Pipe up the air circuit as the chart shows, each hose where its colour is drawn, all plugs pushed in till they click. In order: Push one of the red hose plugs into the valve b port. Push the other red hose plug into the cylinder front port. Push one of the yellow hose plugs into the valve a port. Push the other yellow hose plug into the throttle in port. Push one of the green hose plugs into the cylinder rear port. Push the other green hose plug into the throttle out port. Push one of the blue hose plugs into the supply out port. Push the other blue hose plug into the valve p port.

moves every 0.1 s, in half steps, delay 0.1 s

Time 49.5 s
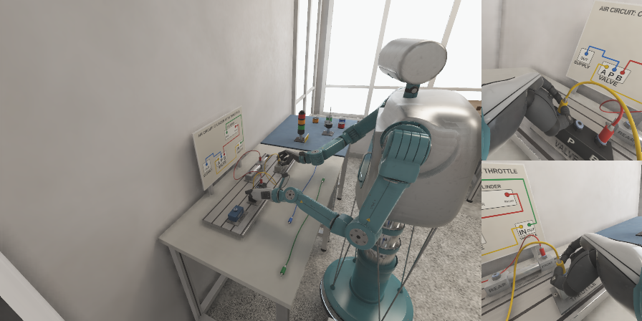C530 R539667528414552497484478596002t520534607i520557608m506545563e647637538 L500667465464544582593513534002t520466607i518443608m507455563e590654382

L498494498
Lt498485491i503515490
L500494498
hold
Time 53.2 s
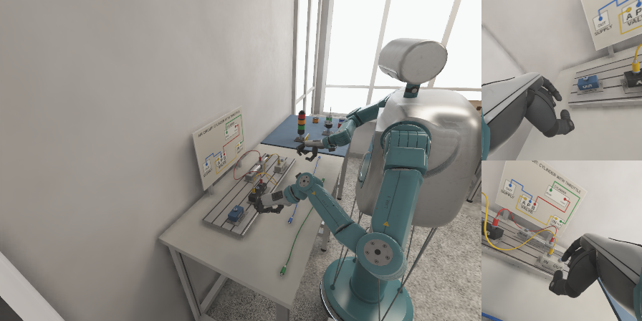C530 R572656513457590504427462557013t517527606i518567608m506543574e656620555 L513655411480596520598520505013t517473606i518433607m507457574e573623335

R528512474522480475500 L514502426462504493500
R524518475520480476500 L515506428462504493500
R521522474520480476500 L515510430462506495500
R524526475522482475500 L515516432462506495500e490438481
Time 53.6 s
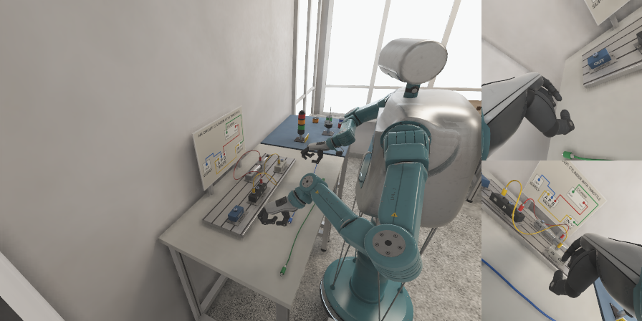C530 R579659508472595513414469540013t517527606i518567608m506543574e653619555 L516656394484598493599516496013t517473606i518433607m507457574e572609327

R528528474522482475500e469502490 L514520436462504495500e490450490
R530528476520480476500 L511526441462504495500
R532528478520480476500 L512530445462506495500
R535528479522480475500 L511534449462506495500
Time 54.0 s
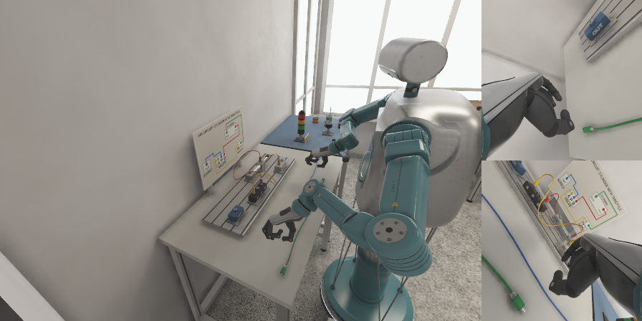C530 R585665504486596526405480522013t517527606i518567608m506543574e648620553 L519661380486593467599510488013t517473606i518433607m507457574e570599325

R535528481522482477500 L510536455462504495500
R536530485520482478500 L508542466465504497500
R533532490516484479500 L505546475469506498500
R524528495511488484500 L503542485477504496500
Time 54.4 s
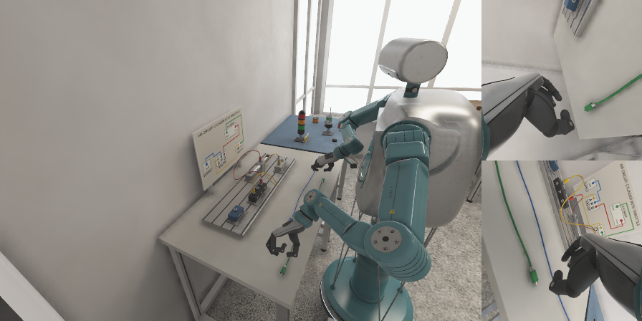C530 R593671501497592539400494507013t517527606i518567608m506543574e644622550 L521669370488582444598503483013t517473606i518433607m507457574e572606326

R516522497508492490500e493502495 L503532493485502499500
R508512498e493500497 L502518500
R502504500 L500506500498500500500
hold
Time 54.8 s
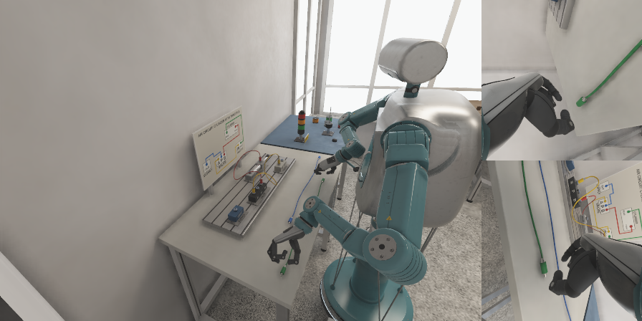C530 R596675500500590544400499502013t517527606i518567608m506543574e643623549 L522674369488577437598501481013t517473606i518433607m507457574e574613328

L500500500
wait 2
R500514500 L500514502
R500530500 L502528502
R500540500500500498500 L502538502
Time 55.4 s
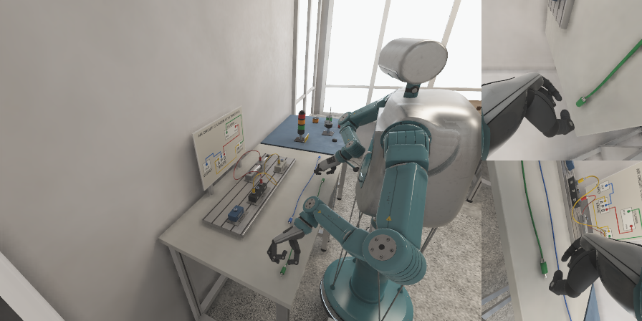C530 R596676500500590544400499502013t517527606i518567608m506543574e643624548 L521675369488576437598500481013t517473606i518433607m507457574e574614329

R500544500 L500542502
R500536500 L500538502502500498500
R502526500 L500528500
R500516500 L500518500500500500500
